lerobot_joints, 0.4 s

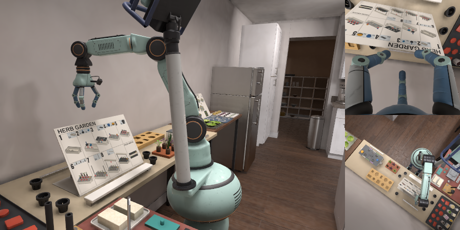R joints -26 13 78 -4 82 -42, 441 205 347, 0 -1 -100, 37 93 -1, 60, tips 0 -38 146, 33 19 146, -33 19 146. Torso joints 275. Base. Camera -431 889 517, 49 -85 -19, -86 -51 3
{"j1.pos": -26.4, "j2.pos": 12.7, "j3.pos": 78.1, "j4.pos": -4.0, "j5.pos": 82.4, "j6.pos": -41.9, "grip.pos": 42, "thumb_x.pos": 0.0, "thumb_y.pos": -37.9, "thumb_z.pos": 146.1, "index_x.pos": 33.3, "index_y.pos": 18.9, "index_z.pos": 146.5, "middle_x.pos": -33.2, "middle_y.pos": 18.8, "middle_z.pos": 146.1, "t1.pos": 274.7, "forward.pos": 0.0, "left.pos": 0.0, "turn_left.pos": 0.0}

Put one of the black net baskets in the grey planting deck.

{"j1.pos": -38.0, "j2.pos": 22.8, "j3.pos": 67.1, "j4.pos": -4.7, "j5.pos": 84.0, "j6.pos": -31.5, "grip.pos": 42, "thumb_x.pos": 0.0, "thumb_y.pos": -38.0, "thumb_z.pos": 146.1, "index_x.pos": 33.3, "index_y.pos": 19.0, "index_z.pos": 146.4, "middle_x.pos": -33.3, "middle_y.pos": 18.8, "middle_z.pos": 146.0, "t1.pos": 274.7, "forward.pos": 0.0, "left.pos": -0.2, "turn_left.pos": 0.0}
